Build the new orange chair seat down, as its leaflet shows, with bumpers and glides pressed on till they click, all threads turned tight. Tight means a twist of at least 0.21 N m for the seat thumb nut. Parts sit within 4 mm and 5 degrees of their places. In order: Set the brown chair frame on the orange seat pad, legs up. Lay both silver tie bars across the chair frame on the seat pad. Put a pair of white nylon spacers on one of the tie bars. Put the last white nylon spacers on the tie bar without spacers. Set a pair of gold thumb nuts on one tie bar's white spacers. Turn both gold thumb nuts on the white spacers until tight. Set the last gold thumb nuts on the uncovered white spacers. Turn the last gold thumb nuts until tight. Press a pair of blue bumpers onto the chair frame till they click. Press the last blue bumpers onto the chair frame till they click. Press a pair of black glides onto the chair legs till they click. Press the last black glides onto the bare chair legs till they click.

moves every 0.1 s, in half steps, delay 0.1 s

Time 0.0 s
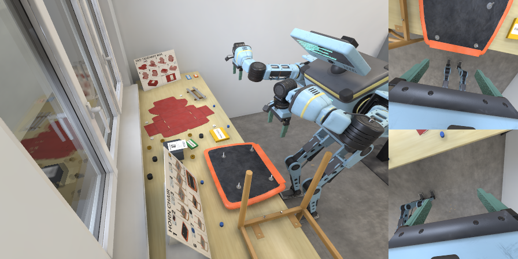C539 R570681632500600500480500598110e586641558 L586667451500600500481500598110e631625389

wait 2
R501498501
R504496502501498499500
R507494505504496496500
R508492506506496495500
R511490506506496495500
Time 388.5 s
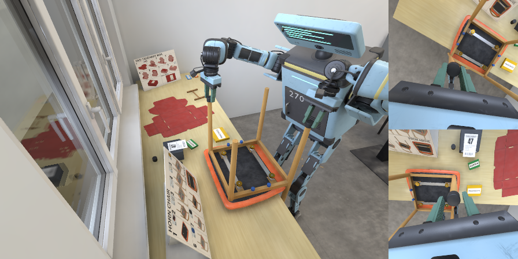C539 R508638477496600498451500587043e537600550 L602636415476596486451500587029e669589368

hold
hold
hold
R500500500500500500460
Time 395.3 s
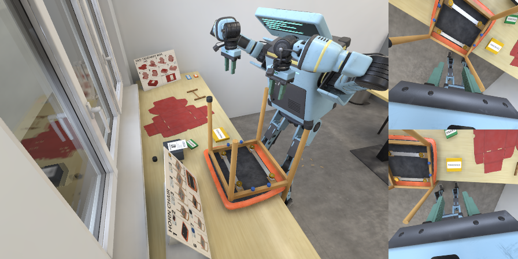C539 R539626532500600500450500587044e532589605 L580627460500600499451501587044e643585415

B490463500
B490465500
B490466501
B491468501
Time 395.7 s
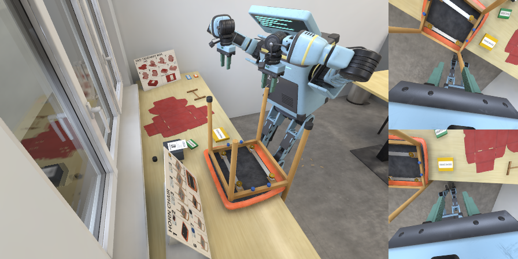C539 R535626548500600500450500587044e528589621 L576626477500600499451501587044e639585432

B492470500
B492473499
B493476500
B494479500
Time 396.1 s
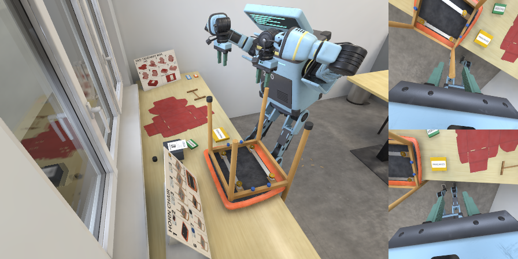C539 R532626561500600500450500587044e525589635 L573626490500600499451501587044e636585445

B495482500
B496486500
B497490500
B498494500
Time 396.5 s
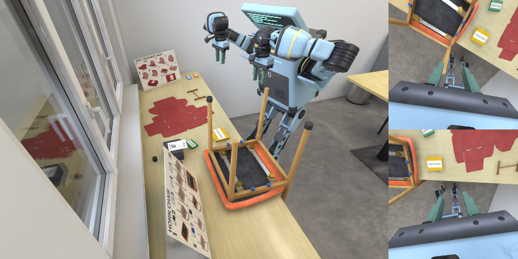C539 R530626569500600500450500587044e523589643 L571626497500600499451501587044e634585453

B500497500
B506496497
B515491490
B525484483
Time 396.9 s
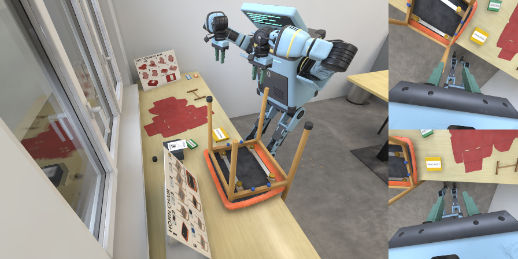C539 R529626570500600500451499587044e522589645 L570626498499600499451500587044e632585455

B534478477
B542473471
B548469467
B552466465
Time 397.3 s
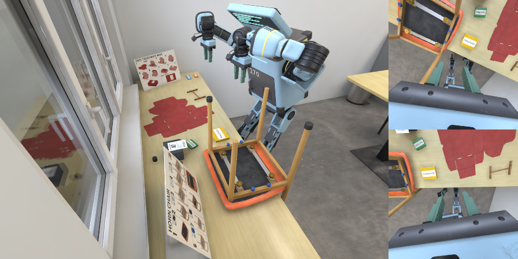C539 R509626579500600500458499591044e510589653 L544626505500600499458500591044e607585456

B554465464
B553466464
B550467465
B546470468
